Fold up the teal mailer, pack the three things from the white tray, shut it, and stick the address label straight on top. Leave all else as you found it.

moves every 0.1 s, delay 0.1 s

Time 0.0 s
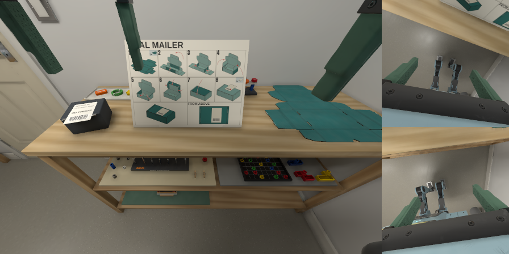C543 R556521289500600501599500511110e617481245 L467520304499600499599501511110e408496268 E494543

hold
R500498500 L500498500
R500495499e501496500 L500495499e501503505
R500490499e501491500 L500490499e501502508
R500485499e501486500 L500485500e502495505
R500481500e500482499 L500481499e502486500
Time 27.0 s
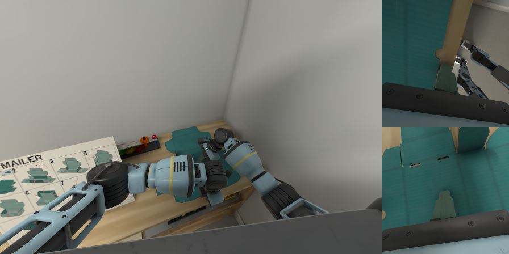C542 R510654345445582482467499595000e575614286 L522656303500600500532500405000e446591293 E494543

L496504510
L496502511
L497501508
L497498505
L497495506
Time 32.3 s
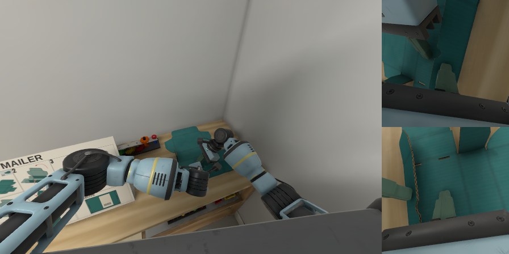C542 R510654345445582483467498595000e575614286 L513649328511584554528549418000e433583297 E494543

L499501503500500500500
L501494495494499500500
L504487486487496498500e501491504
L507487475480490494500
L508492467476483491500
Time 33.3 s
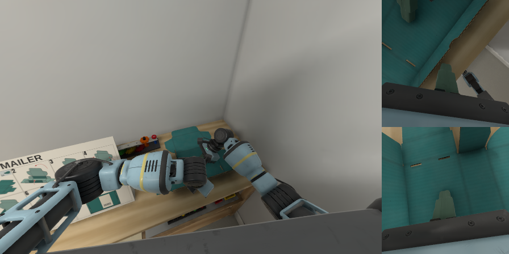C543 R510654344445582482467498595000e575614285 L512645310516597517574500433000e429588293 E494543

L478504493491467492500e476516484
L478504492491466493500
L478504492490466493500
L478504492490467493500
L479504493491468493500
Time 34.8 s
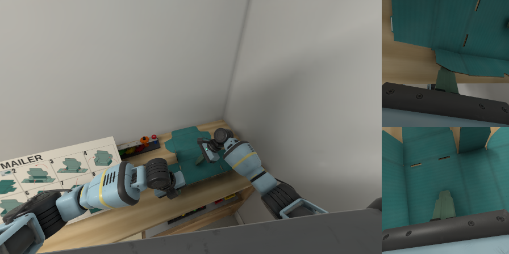C543 R510654345445582482467498594000e575614286 L489649307524597509591474532000e405602275 E494543

L493501521
L497500522
L502500522
L507500521500499500500
L512500518
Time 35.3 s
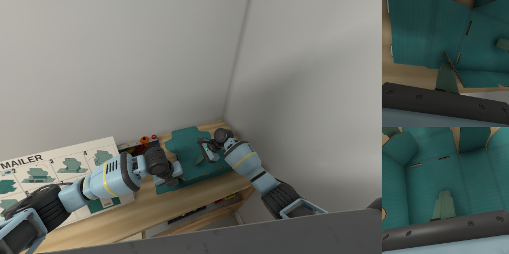C543 R510654345445582482467498594000e575614286 L487649317524597509591474531000e406599277 E494543

L516500515
L519500511
L521500508e518498511
L520500503
L519501498
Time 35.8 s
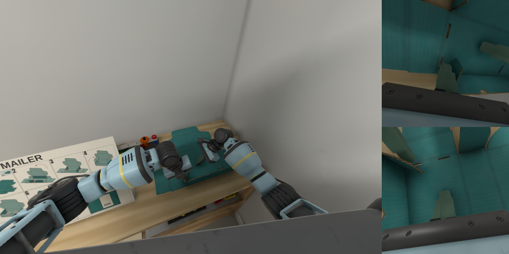C543 R510654345445582482467498594000e575614286 L495649324524597509591474532000e415599283 E494543

L517501495
L515500493
L510500494
L506501496
L502501498
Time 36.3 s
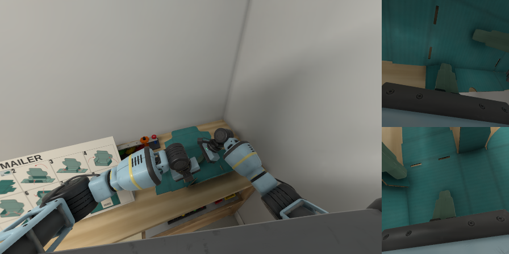C543 R510654344445582482467498594000e575614285 L504649321524597509591474532000e421600284 E494543

hold
hold
hold
L491489504499500502500
L481477509498500504532
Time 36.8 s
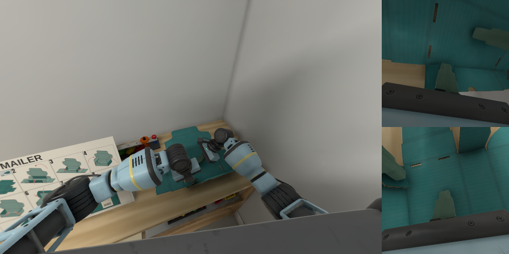C543 R510654344445582482467498594000e575614285 L504648321524597509591474532000e422600284 E494543

L475468517497500507500
L473467524496500509500
L474477537495500509500
L475490548495501508500
L477499552495501508500e522475518
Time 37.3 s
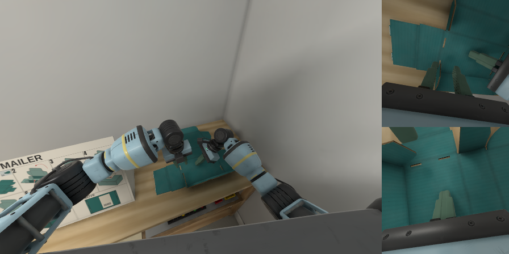C542 R510654344445582482467498594000e575614286 L490635335511599502594489533032e420589291 E494543

L480504549495500508500e528476517
L485521537495500505500
L492542521496500501500
L496543508
L499531502500500500468
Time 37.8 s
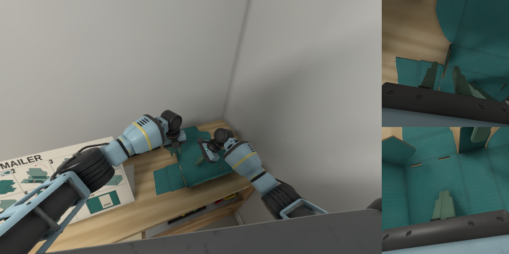C543 R510654344445581482467498594000e575614285 L482646353502600493594500533032e434582297 E494543

L500516500
hold
L500502500
hold
hold
R507498501496509497500
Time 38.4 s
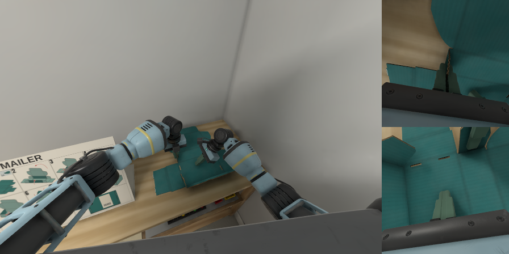C543 R510654344445581482467498594000e575614285 L483651353503600493594500533002e437585296 E494543

R516485505494519494500
R529472506493527492500
R540469500492533492500
R549474492491536491500
R554479486491536491500
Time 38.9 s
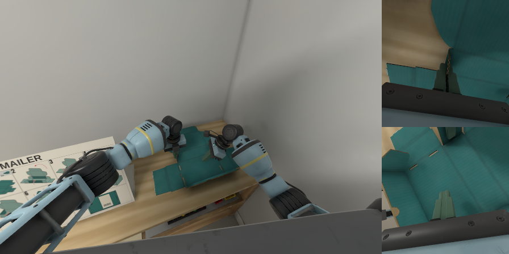C543 R521644345449586494505510599000e583616281 L483651353503600493594500533002e437585296 E494543

R556481484491536491500e538499478
R554483481490536492500e548490480
R546489474491536496500e548491471
R536499466493536499500e541496459
R525515465493532501500e525504453
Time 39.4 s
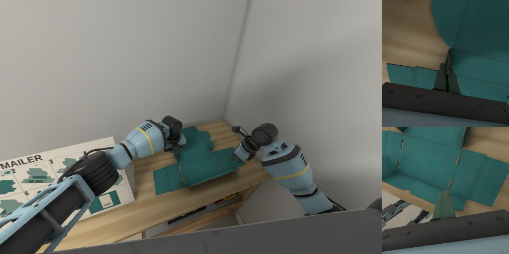C543 R549634336462592511567519572000e605615268 L482651353502600493594500533002e437585296 E494543

R516528471494527501500
R507532484495516500500
R501527496496505500500
R499517501
hold
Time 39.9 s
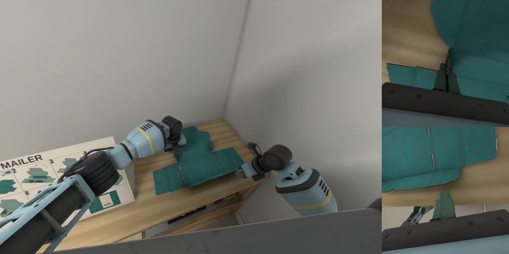C543 R557645324467593516589525538000e610618251 L483651354502600493594500533002e437585296 E494543

R500501500500500499500
hold
hold
R502502511
R503504522
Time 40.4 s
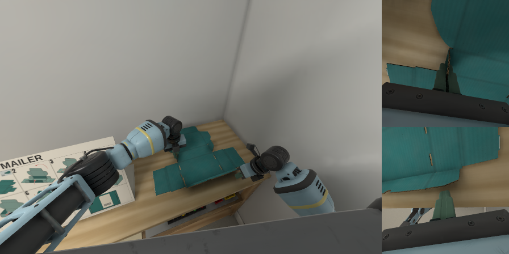C543 R557648324467593515589525538000e610618251 L483651354502600493594500533002e437585296 E494543

R501503525
R497502522
R493501520498500500500
R489500518496500499500
R484500515495500498500
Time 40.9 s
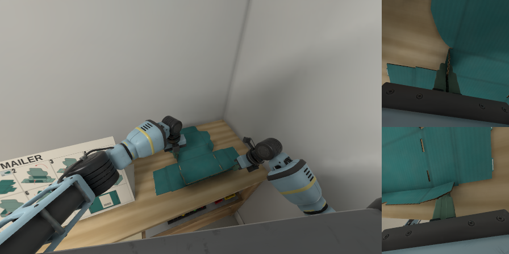C543 R556649336467594514589525538000e606617261 L482651354502600493594500534002e437585296 E494543

R481501512495500498500
R479501507496501498500
R479501502497501499500
R478500497
R479500493
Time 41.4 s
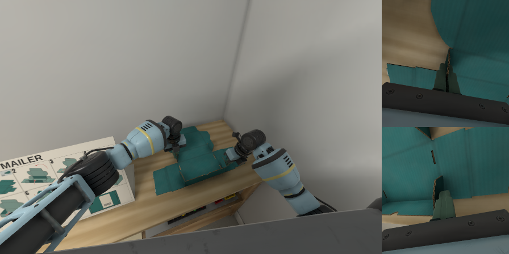C543 R546649341470595506590526536000e597617271 L483651354502600493594500534002e437585296 E494543

R482500489
R486501486
R490501485
R493501485
R496500489
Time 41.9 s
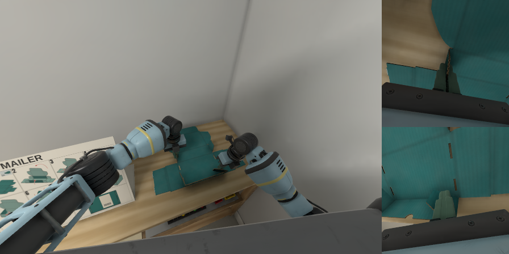C543 R538649335470595506590526535000e594620269 L482651354502600493595500533002e437585296 E494543

R498500493
R500500497
hold
hold
R503492507500500498500
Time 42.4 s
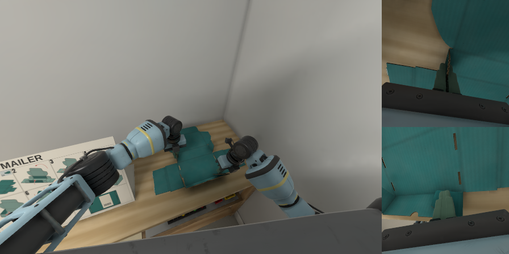C543 R537649331470595506590526535000e594621267 L482651354502600493595500533002e437585296 E494543

R507483513501500497500
R511474518503500496500
R512470520503501495532e511481526 L501502500502499500500
R508472527503501493500e512472536 L503500498508499503500
R505480535502502491500e506467541 L505499495516500506500
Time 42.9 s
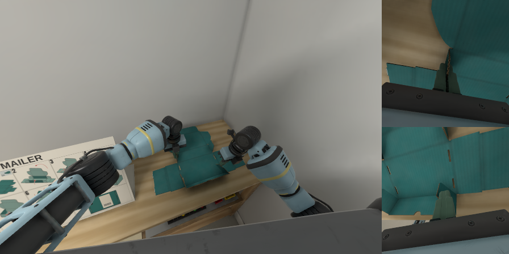C543 R541639338476596510591520536000e596616275 L482651353502600494594500533002e436585296 E494543

R502487540500502490500e495468541 L506499492520500506500
R500492540500502490500e485474536 L506499491520500506500
R498500531500501492500 L507500491520500507500
R498506521500501494500 L507500491520500507500
R498506510 L508501490520500507500
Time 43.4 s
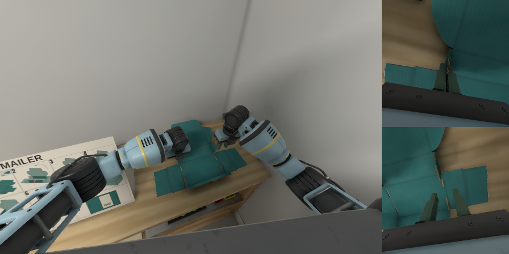C543 R542632357493599511594503533032e593601294 L485649350491596526594500533002e428588293 E494543

R499502503501500499500 L508502490520500507500e500506497
L508502490520501506500
L507503491518501506500
L505503494511500503500
L503504497504500501500
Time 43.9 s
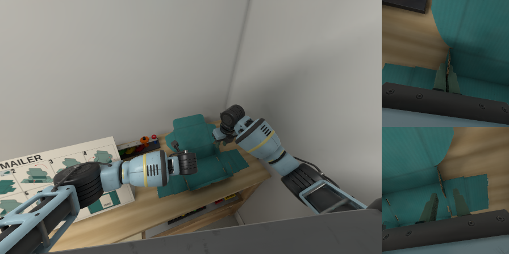C543 R541634359496599512594500533032e591600295 L488648345479579558594500533002e428592291 E494543

hold
L501504499
R500502501
R499508502
R498515503
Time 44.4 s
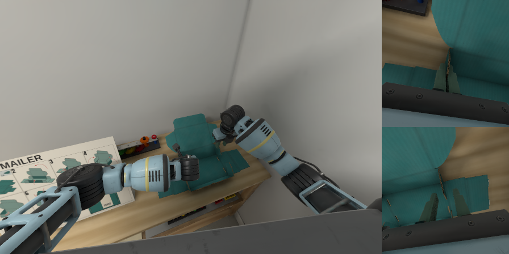C543 R541634360496599512594500533032e591601295 L489648344478576561594500533002e428592291 E494543

R497521504501500500500
R496525504
R496523504
R497516503
R499508502
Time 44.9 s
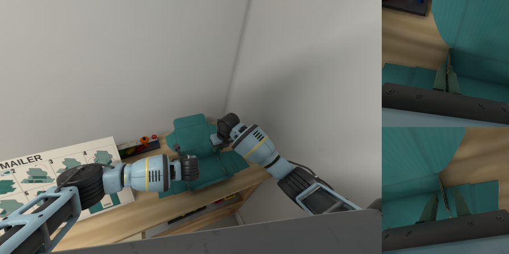C543 R539645361496599512594500533032e588603294 L489648344478576561594500533002e428592291 E494543

hold
hold
R500500500501500501468
hold
R500500501500500500500
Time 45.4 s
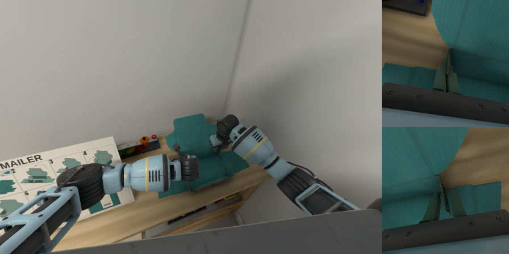C543 R539647362495599513594500533022e588604293 L489648344478576561594500533002e429592291 E494543

R500500501
hold
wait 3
R504500500 L503504499
R507500500 L506504499
R509500501 L508504499
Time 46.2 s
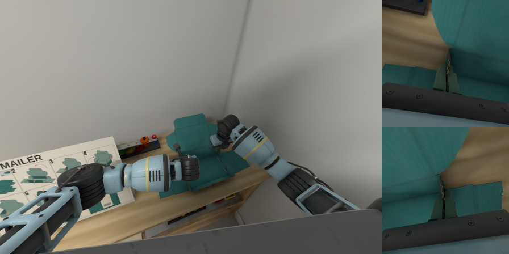C543 R540647361495599513594500533002e588604293 L490648344479576561594500533002e429592291 E494543

R508500501 L507504500499500500520
R505500501 L504504500
hold
hold
L501498498
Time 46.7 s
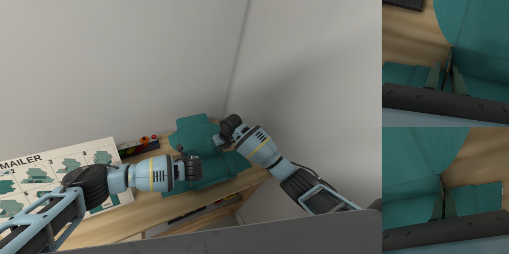C543 R542646362495599512594500533002e590604293 L492649344479577560594500533022e431593291 E494543

L505489492
L511479483500501500478
L520471474500504498500e502493504
L528471467500509495500e501493504
L534480465499517491500
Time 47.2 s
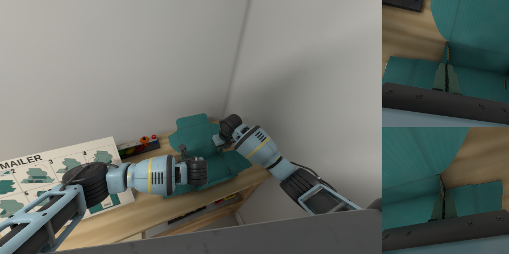C543 R542646362495599512594500533002e590604293 L497641337481577561595499531003e432592292 E494543

R498501500501500501500 L538492464498525488500
L540499464497528487500
L541502464497529486500e486504495
L540501467498529486500e486501496
R499500501 L529499476498522490500
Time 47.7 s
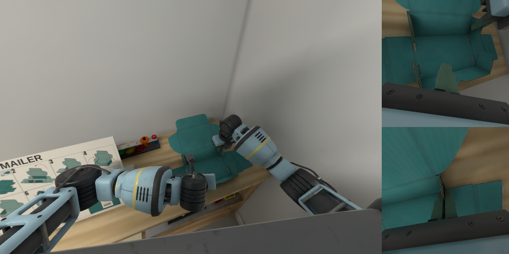C543 R542647362496599513594500533002e590604293 L518634317527577558596475488000e427593290 E494543

L514500488499511495500
L503501497
hold
R500500500500500500500 L501500500
L509500494500504498500
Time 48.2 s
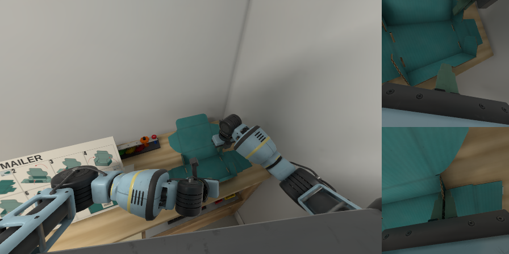C543 R542647362496599513594500533002e590604293 L523634313540575553592469474000e425593290 E494543

L520502488499508495500
R501501498506500502500 L530514491499507496500
R501501496513500505500 L535528499e529513496
R503502495517500506500 L532530503500501499500e530512496
R503501495517500506500 L524523504
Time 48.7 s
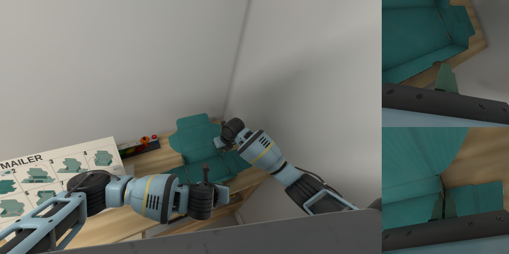C543 R542647361493598521594500533002e593606289 L535640310548573548588464467000e433597288 E494543

R501502495517500506500 L512512509
R501502495517500506500 L503501515
R501502495517500506500 L499495519
R502502495517500506500 L499495518
R501503495517500507500 L498497518
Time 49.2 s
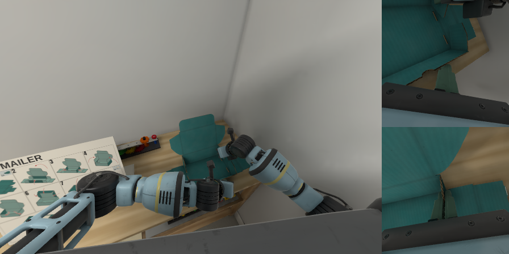C543 R543647358482584552595500533002e604612275 L541645317549573548587464467000e438598288 E494543

R501504495517500507500 L498499518e500491506
R501504495518500506500 L499500513e501493504
R501505494518500507500
R500504493513499505500 L494493497
L485483490500499501500
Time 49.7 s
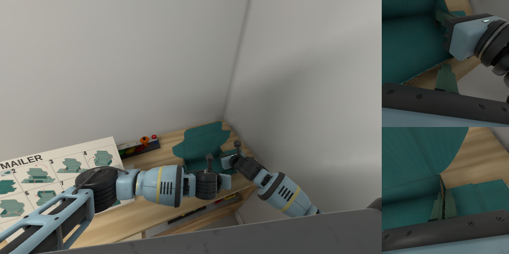C543 R544649356474560576595500532002e609617258 L540644322549573548587464467000e438595290 E494543

L470480485497495501500
L456487480493490502500e466498497
L448494478490487502500e463499494
L446495479489486502500e462499491
L446497479488485503500e463499488
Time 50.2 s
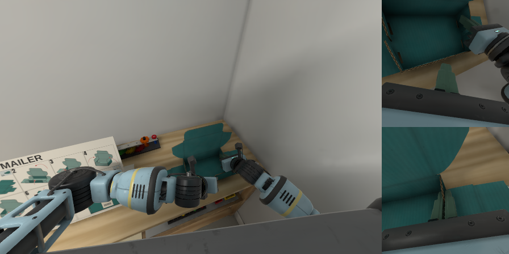C543 R544649355473559576594500533002e610617255 L520637313540579546592463484000e424593289 E494543

L445498479488485503500e463498486
L445498481489486503500e461496485
L444499483489486503500e459494482
L444502496491489502500e457489480
L446506512494493501500
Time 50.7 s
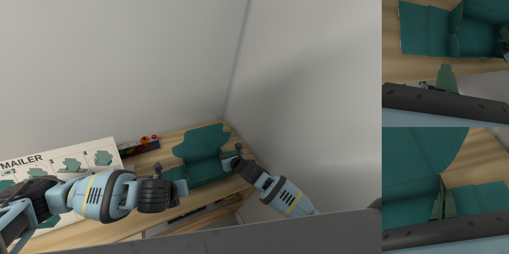C543 R544649355473559576594500533002e610617255 L491635303525589537593467515000e403592282 E494543

L448509523496496501500
L449508527497497501500
L457507524498497501500
L469505518e483487489
L483503510
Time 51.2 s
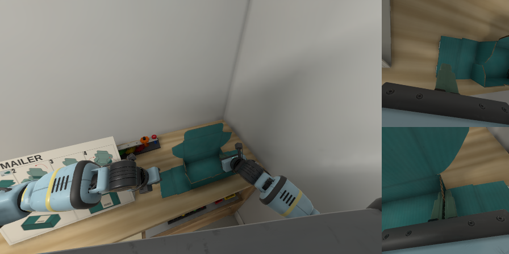C543 R544649355473559576594500533002e610617255 L465639314521592533592470523000e383584270 E494543

L494501504
hold
hold
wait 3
L501500500
hold
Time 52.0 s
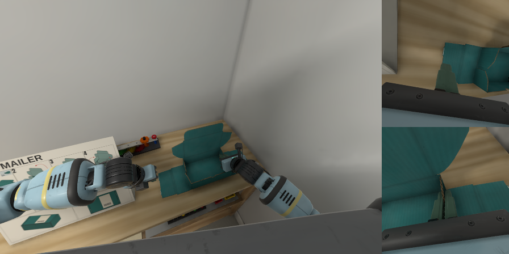C543 R544649355473559576594500533002e610617255 L463640316521592534593470523000e381582268 E494543

hold
hold
Re495505495
Re488510489
Re483514486
Re482513487
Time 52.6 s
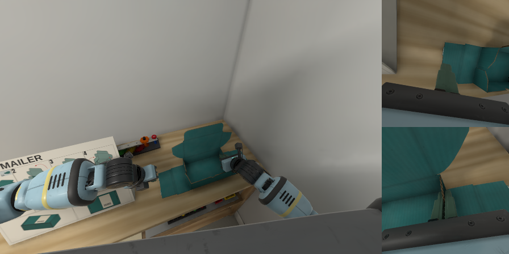C543 R544649355473559576594500533002e608619253 L463640316521592534593470523000e381582269 E494543

hold
hold
hold
R501502501500500504500 L500505500500500499500
R501501501499500508500 L500509500500501498500
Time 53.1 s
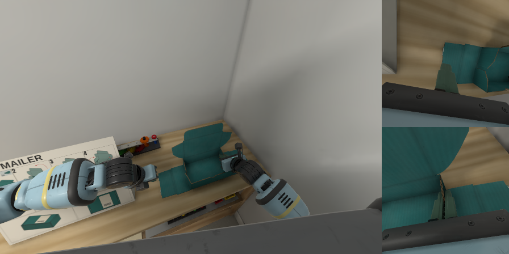C543 R544649355473559576594500533002e604622250 L463640316521592534593470523000e381582269 E494543

R502501501498500509500 L499510501500502497500
R502502501498500509500 L499509501501502497500
R502502501498501509500 L500509501501501497500
R502502501498501508500 L502509501501502496500
R501502501499500506500 L510506504503503491500
